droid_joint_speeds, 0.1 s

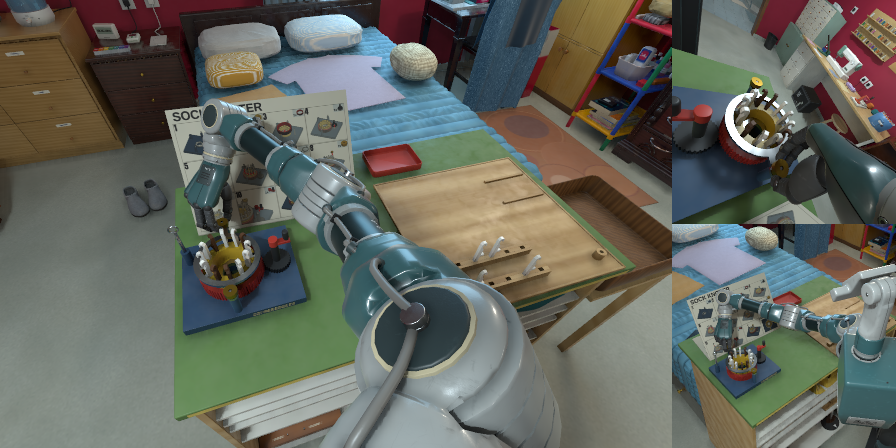R joints 54 42 -27 43 82 -104 -105, 568 -380 97, 1 1 -100, -9 100 1, 18, tips 16 29 125, 23 63 125, 6 61 125, -10 41 57, -22 41 52. Torso joints 708. Base. Head -60 48. Camera 95 -73 648, 33 -58 -74, -87 -50 0

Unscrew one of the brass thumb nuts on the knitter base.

[0.00, 0.01, 0.01, 0.03, -0.02, 0.02, -0.02, 0.97, 0.000, 0.000, 0.000, 0.000, 0.000, 0.000, 0.001, 0.013, 0.000, 0.002, 0.023, -0.009, -0.008, 0.017, -0.016, 0.000, 0.000, 0.000, 0.00, 0.00, 0.00]
